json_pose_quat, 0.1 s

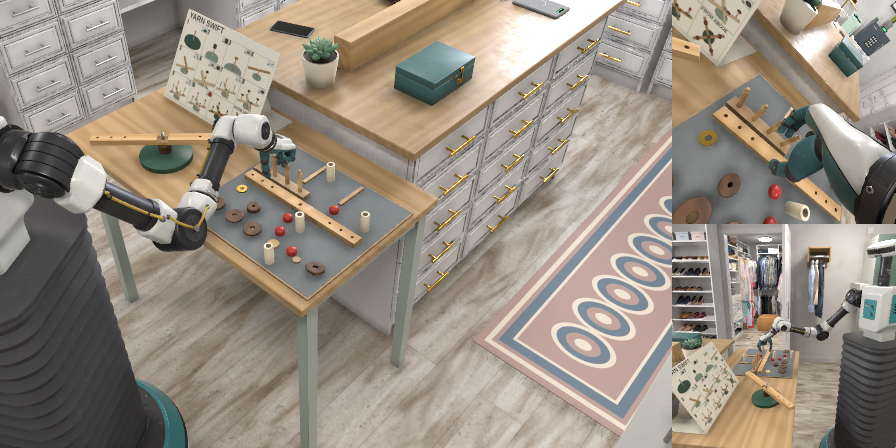R 546 -446 926, 1 2 -100, 94 -33 0, 44, tips 15 17 124, 24 77 126, 7 76 125, -10 40 66, -22 39 60. Base. Camera -844 -884 2088, 71 14 -69, 21 -98 2
{"arm": {"position": [0.546, -0.446, 0.926], "rotation": [0.005, -0.815, -0.579, -0.007], "gripper": 0.044, "thumb": [0.015, 0.017, 0.124], "index": [0.024, 0.077, 0.126], "middle": [0.007, 0.076, 0.125], "ring": [-0.010, 0.040, 0.066], "little": [-0.022, 0.039, 0.060]}, "base": [0.000, 0.000, 0.000]}

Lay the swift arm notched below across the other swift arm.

{"arm": {"position": [0.526, -0.497, 0.924], "rotation": [0.001, -0.840, -0.543, -0.005], "gripper": 0.045, "thumb": [0.016, 0.017, 0.124], "little": [-0.021, 0.039, 0.060]}}
